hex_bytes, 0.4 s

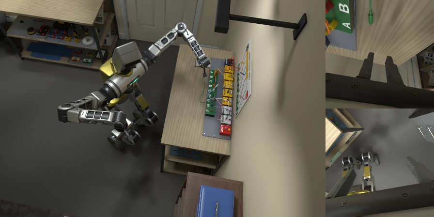R -184 1299 556, 0 100 0, -64 0 -77, 110. L 336 1500 1241, 5 83 55, -100 -1 9, 26. Base. Camera 1634, 2 87 49, 100 -3 0

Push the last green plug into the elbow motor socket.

8008008008008008000009CE648A4A8766D8899C2B800800800
